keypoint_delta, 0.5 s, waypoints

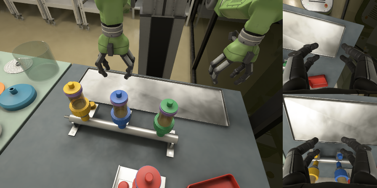R -74 372 423, 0 100 0, 100 0 -10, 60, tips 19 -38 147, 18 38 147, -18 38 147, -18 -38 147. L 323 372 407, 1 100 -1, 100 -1 0, 60, tips 19 38 147, 18 -38 147, -18 -38 146, -18 38 147. Base. Camera 518, 3 76 65, 100 -4 0

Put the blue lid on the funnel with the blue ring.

done
